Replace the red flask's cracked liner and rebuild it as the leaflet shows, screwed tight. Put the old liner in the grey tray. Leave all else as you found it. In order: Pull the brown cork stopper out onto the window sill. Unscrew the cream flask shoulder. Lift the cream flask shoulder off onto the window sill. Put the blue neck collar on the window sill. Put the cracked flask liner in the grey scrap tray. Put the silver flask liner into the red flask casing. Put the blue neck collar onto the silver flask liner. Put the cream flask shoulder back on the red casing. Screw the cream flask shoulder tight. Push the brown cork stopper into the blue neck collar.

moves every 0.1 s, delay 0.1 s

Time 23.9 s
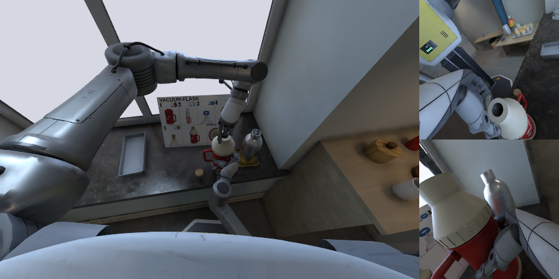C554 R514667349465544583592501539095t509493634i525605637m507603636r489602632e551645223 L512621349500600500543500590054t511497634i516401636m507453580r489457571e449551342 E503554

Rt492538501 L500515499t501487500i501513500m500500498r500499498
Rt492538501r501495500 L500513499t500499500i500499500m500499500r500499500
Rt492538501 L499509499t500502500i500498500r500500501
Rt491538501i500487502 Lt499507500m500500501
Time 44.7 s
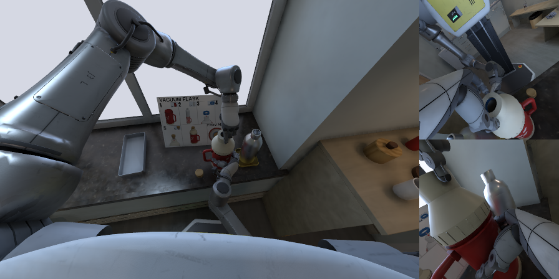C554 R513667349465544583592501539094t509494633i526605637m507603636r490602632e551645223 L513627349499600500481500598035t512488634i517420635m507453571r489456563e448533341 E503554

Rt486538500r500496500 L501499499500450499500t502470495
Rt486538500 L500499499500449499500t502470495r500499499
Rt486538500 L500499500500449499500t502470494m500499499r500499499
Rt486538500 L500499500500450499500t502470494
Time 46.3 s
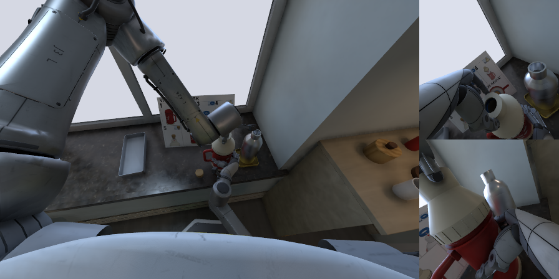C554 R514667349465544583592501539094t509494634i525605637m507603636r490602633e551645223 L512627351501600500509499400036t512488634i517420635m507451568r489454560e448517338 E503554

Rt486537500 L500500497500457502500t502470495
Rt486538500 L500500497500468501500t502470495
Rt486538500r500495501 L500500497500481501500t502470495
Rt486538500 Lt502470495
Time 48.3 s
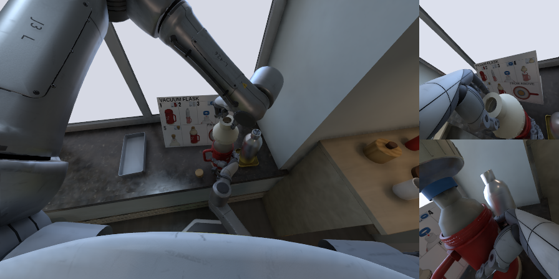C554 R513667349465544583592500539094t509494633i525605637m507603636r489602633e551645223 L512604351500600500571500430036t512488634i517420635m507451568r489454560e457505333 E503554

Rt486538500 Lt503470495
Rt486538500 Lt503470495
Rt486538499 L500495499t503470495i502528492
Rt486538499r500495501 L500484499t503470495
Rt486538500 L496478499500502500500t504470495
Rt486538500 L488481500500507500500t504469495
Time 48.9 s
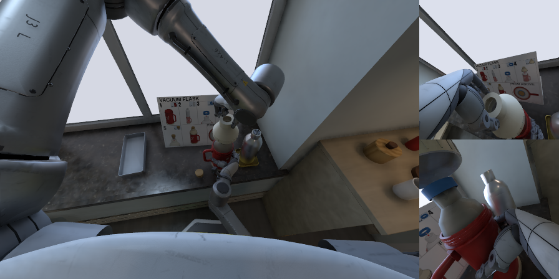C554 R513667349465544583592500539094t509494633i526605637m507603636r490602633e551645223 L512600351500600500571500429036t512488634i516420635m507451568r489454560e454502332 E503554

Rt486538500r500496500 L479488502500511500500t503469495
Rt486538500 L471500503500515500500t503469495
Rt486538500 L467509504500517500500t503469494
Rt486538500 L466512504500518500500t503469494e457505502
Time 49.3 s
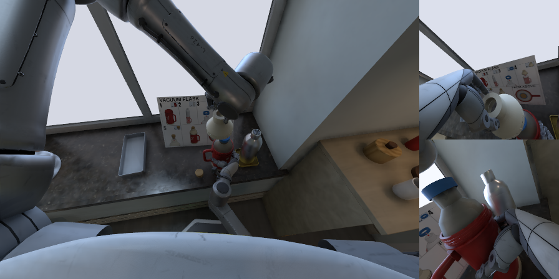C554 R513667349465544583592500539094t509494633i525605637m507603636r490602632e551645224 L503597352500600500559500419036t512488634i516420635m507451568r489454560e444499332 E503554

Rt485538500r500495501 L466511503500518500500t503469494e455506500
Rt485538500 L466511503500518500500t503469495e452510499
Rt485538500 L466511504500518500500t503470495e450511496
Rt485538500r501496500 L466511504500518499500t503470495e449512492
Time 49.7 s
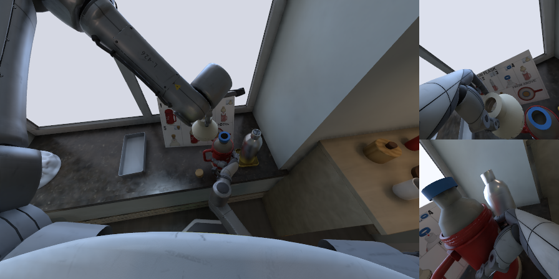C554 R514668349465544583592500539094t509494633i525605637m507603636r489602633e551645224 L487603354499600500531500405036t512488634i515420635m507451568r489454560e419504331 E503554

Rt485538500 L467513503500518499500t503469494e449515490
Rt485538500 L468517503500517500500t502469494e452519490
Rt485538499 L471522503500515500500t502470495e458523491
Rt485538499 L477529502500512499500t502470495e468527494
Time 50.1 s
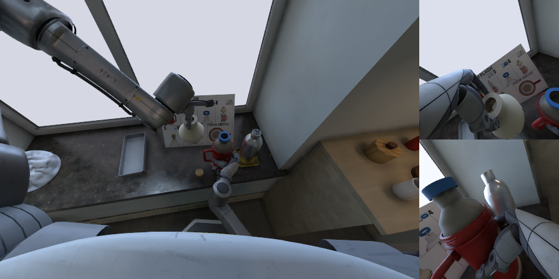C554 R514667349465544583592500539094t509494633i525605637m507603636r490602632e551645224 L475609356499600500508500400036t512488634i515420635m507451568r489454560e403508328 E503554

Rt485538499 L484533501500509499500t502470495e480529499
Rt485538500r500495501 L491533501500505500500t502470495e490530504
Rt485538500i500488502 L496532500500502500500t502470495e497529507
Rt485538500 L499531499t502470494e502527508
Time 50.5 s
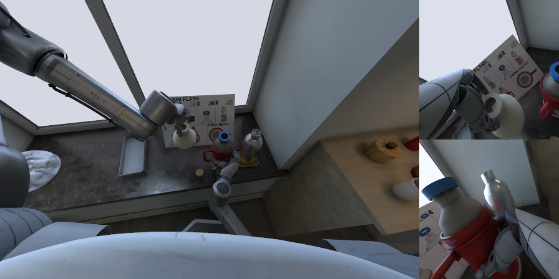C554 R514668349465544583592500539094t509494633i525605637m507603636r490602632e552645223 L467623357499600499493499400036t512488634i515420635m507451568r489454560e393520327 E503554

Rt485538500r500496500 L501529499501500499500t502470494e499531506
Rt485538500 L501529499t502470495e494539503
Rt485539500 L500529499t502470495
Rt485538500 L500529499t502470495
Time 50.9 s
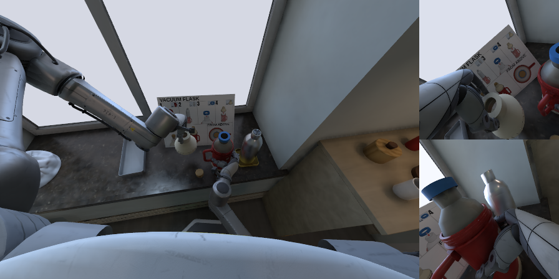C554 R514667349465544583592500539094t509493633i526605637m507603636r490602633e551645223 L466637357500600500492500400036t512488634i515420635m507451568r489454560e392534330 E503554

Rt485538500 L501529499t501469495
Rt485538499r500495501 L501529499t501469495e506525504
Rt485538500 L500529499t501469495e507524503
Rt485539500 L501528499t501469495e506523502
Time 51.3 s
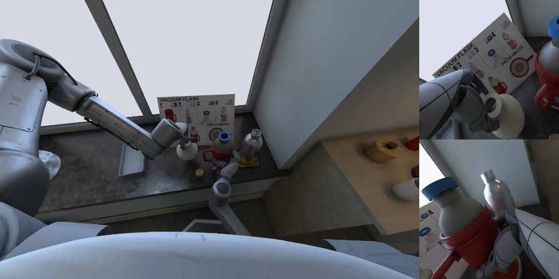C554 R514667349465544583592500539094t509493633i526605637m507603636r489602632e551645223 L466650357500600500493500400036t512488634i515420635m507451568r489454560e394546331 E503554

Rt485538500r500496500 L500528499t501469494
Rt485539499 L500529499t501469494
Rt485539499 L501526499t501469494
Rt485539499 L501520499t501470495e506517500
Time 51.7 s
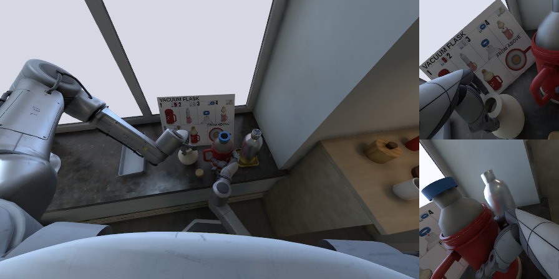C554 R514667349465544583592500539094t509493633i526605637m507603636r489602633e551645223 L466664357500600500492500400036t512488634i515420635m507451568r489454560e396557331 E503554

Rt485538499 L501513499t501470495
Rt485538499r501495500 L500507499t501470495
Rt485539500 L500502499t501470494
Rt485539500 Lt501470494
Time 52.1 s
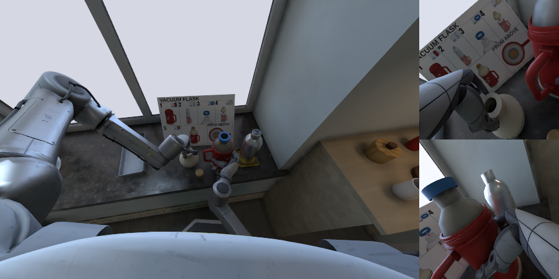C554 R514668349465544583592500539094t509494633i526605637m507603636r489602632e551645223 L466671357500600500492500400036t512488634i515420635m507451568r489454560e397563331 E503554

Rt485539500 L501499499t500470495
Rt485539500r500495501 Lt500470495
Rt485539499m500484499 Lt500470495
Rt485539499 Lt500481498i503517497
Rt485539499r500496500 L500498499500499500500t500497500i501503500
Rt485539499 Lt500501500i500499500
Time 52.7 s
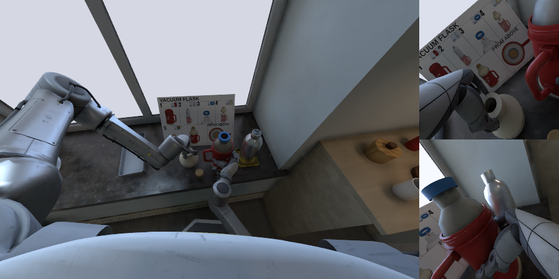C554 R514668349465544583592500539094t509494633i526605637m507603636r490602633e551645223 L466671357500600500493500400037t512489634i516420635m507451568r489454560e397563331 E503554

Rt485539500 L501499499500499500500
Rt485539500r500495501 L501499499i499500500
Rt485539500 L501498499500499500500t500501500i500499500
Rt485539500 Lt500503500i500497500
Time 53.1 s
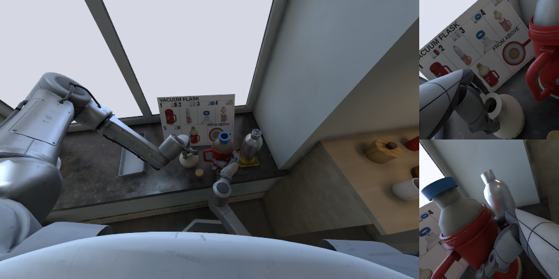C554 R514668349465544583592501539094t509493633i526605637m507603636r490602632e551645223 L466671357500600500494500400040t512490634i516418636m507451568r489454560e397563331 E503554

Rt485539499r500496500 L500498500500498501500t499506500i500489500m500501505r500502504
Rt485539499 L500494500t499507500i501487500m500501506r500501506
Rt485539499 L501485499t499508500i501487500m500500506r500501507
Rt485539499 L504475498500500499500i500492500m500500507r500501506e497481502
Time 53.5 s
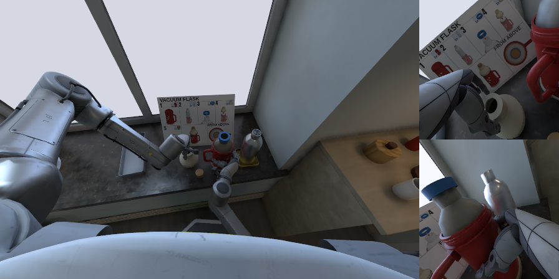C554 R514668349465544583592501539094t509494633i526605637m507603636r489602632e551645223 L466669357500600500496500400051t511497634i516406636m507452572r489455565e397561331 E503554

Rt485539500r501495501 L510467497500499496500t500502500i500496500m500500506r500501505e497478502
Rt485539499 L518464497500499493500t500499500m500501505e495481500
Rt485539500 L527464496500499490500t500498500e497486500
Rt485539500r500496500 L533464495500498487500t500498500r500500501e500490501
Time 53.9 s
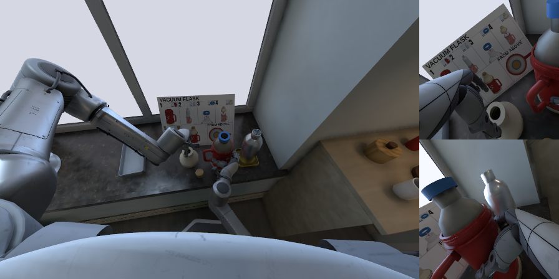C554 R514667349465544583592501539094t509494633i526605637m507603636r490602633e551645223 L471657356506600500497500400057t510500634i516400636m507453579r489456570e395555332 E503554

Rt485539500 L534464494500497486500e501493501
Rt485539500 L534465494499498487500e501494501
Rt485539500 L534465494499498487500e504496502
Rt485539499 L535465493500498486500e506497503
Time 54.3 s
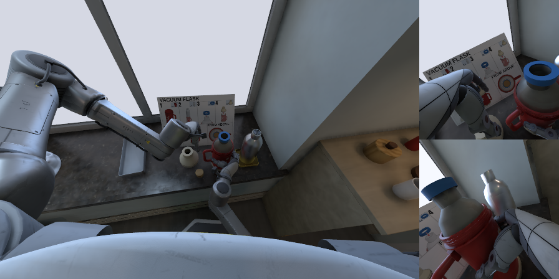C554 R514668349465544583592501539094t509494633i526605637m507603636r490602632e551645224 L486641354525597500501500400055t511498634i516400636m507453580r489456571e396551332 E503554

Rt485539500r500495501 L534465493500498486500e506497503
Rt485539500 L533465494500498487500e506499503
Rt485539500 L532467495500498487500e509499504
Rt485539500r500496500 L528475495500498489500e510504504
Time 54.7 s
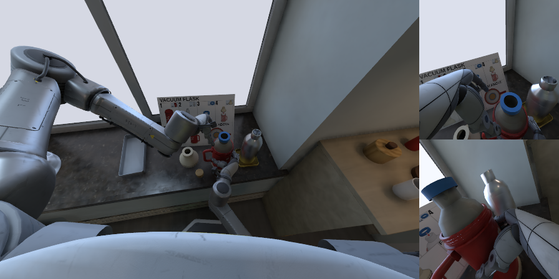C554 R514668349465544583592501539094t509493633i526605637m507603636r490602633e551645223 L502626352544590501504499400055t511498634i516400636m507453580r489456571e399549334 E503554

Rt486539500 L520488495500499492500e508508503
Rt486539500 L511499497500499495500e504511501
Rt486539500 L506502499
Rt486539500 L503501499500500499500
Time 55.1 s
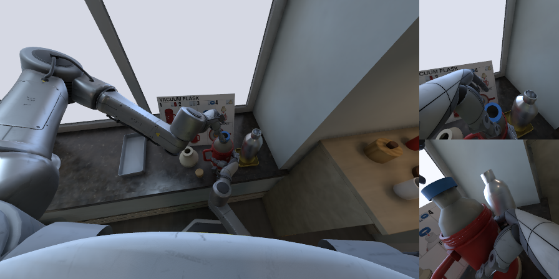C554 R514667349465544583592501539094t509493633i526605637m507603636r490602632e551645223 L511619351555583502506498400055t511498634i516400636m507453580r489456571e402552335 E503554

Rt486539500
Rt486539500
Rt486539500
Rt486539500
Rt486539500 L500502499t500498500i500501500
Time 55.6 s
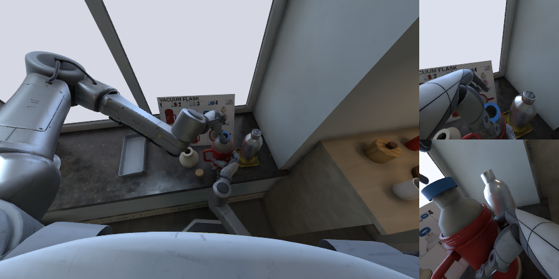C554 R514667349465544583592501539094t509493633i526605637m507603636r490602632e551645223 L512620350556583502506498400055t511498634i516400636m507453580r489456571e402552335 E503554

Rt486539500 L500510499t501495500i500503500
Rt486539500 L500516499i500503500
Rt486539500 L500517499i500503500
Rt486539500 L500514499t500497500e500510499
